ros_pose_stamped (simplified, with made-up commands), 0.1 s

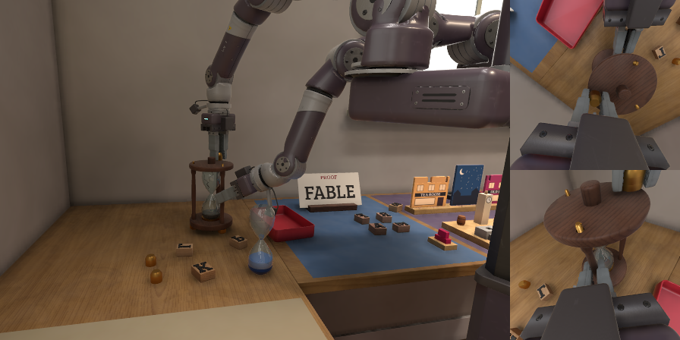R 476 249 106, 79 36 -50, 41 -91 0, 12. L 558 215 209, 0 0 -100, -22 98 0, 23. Base. Camera -255 704 365, 77 -60 -21, -61 -79 3
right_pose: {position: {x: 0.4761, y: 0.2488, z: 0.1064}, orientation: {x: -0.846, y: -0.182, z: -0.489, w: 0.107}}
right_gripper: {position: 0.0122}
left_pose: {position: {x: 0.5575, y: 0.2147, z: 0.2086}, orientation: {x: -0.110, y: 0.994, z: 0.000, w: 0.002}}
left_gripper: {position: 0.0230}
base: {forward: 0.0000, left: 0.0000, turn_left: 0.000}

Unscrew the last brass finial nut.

right_pose: {position: {x: 0.4761, y: 0.2490, z: 0.1047}, orientation: {x: -0.847, y: -0.183, z: -0.487, w: 0.108}}
right_gripper: {position: 0.0000}
left_pose: {position: {x: 0.5579, y: 0.2143, z: 0.2083}, orientation: {x: -0.107, y: 0.994, z: -0.002, w: 0.002}}
left_gripper: {position: 0.0000}
base: {forward: -0.0002, left: 0.0000, turn_left: 0.000}
